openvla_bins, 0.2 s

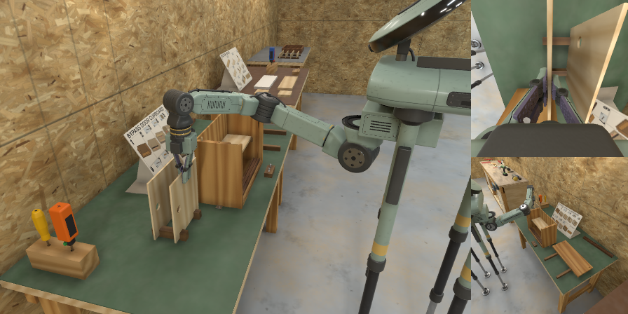R -168 60 1051, -1 89 45, -96 -13 24, 5. Base. Camera 731, -2 -89 -45

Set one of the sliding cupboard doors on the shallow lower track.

129 113 119 128 128 128 0 128 128 128
